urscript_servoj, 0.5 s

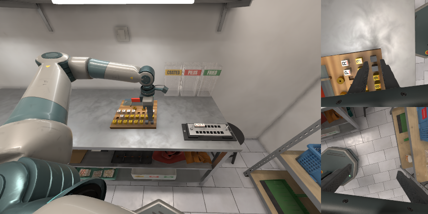R joints 31 106 -12 127 -67 97 -147, 338 -499 238, 0 0 -100, 0 -100 0, 128. L joints 104 53 -106 121 -85 81 0, 515 270 86, 1 -1 -100, -91 -40 0, 33. Torso joints 616. Base. Head 24 41. Camera 130 34 550, 69 31 -66, 41 -91 0
servoj([0.5484, 1.8502, -0.2149, 2.2219, -1.1655, 1.6921, -2.5708]) # right
rq_move(0) # right
servoj([1.8161, 0.9295, -1.8504, 2.1073, -1.4894, 1.4145, -0.0023]) # left
rq_move(190) # left
set_torso([0.616])
set_base([0.000, 0.000, 0.0000])
set_head([0.4197, 0.7132])

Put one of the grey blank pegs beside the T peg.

servoj([0.5441, 1.8499, -0.2092, 2.2218, -1.1655, 1.6942, -2.5692]) # right
servoj([1.7899, 0.9844, -1.8735, 2.1260, -1.5349, 1.4041, -0.0341]) # left
set_base([0.000, 0.000, 0.0002])
set_head([0.4173, 0.7135])
